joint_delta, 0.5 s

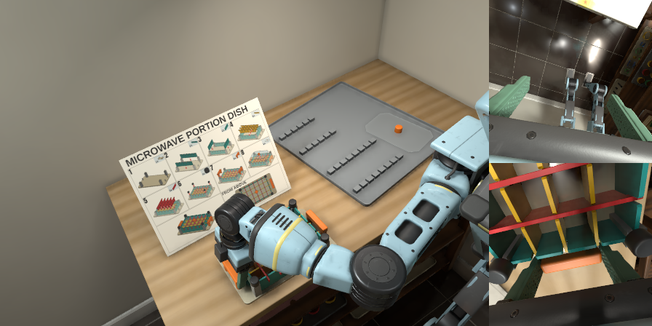R joints 119 -15 86 89 -77 -89 113, 560 -483 41, 20 -2 -98, 10 100 0, 77. L joints 155 46 -90 117 -57 101 -106, 387 193 248, 0 0 -100, 0 -100 0, 110. Torso joints 357. Base. Camera 736 -4 905, -35 -62 -70, -80 59 -13

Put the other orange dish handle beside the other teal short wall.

R499500500501501500500513 B500500500
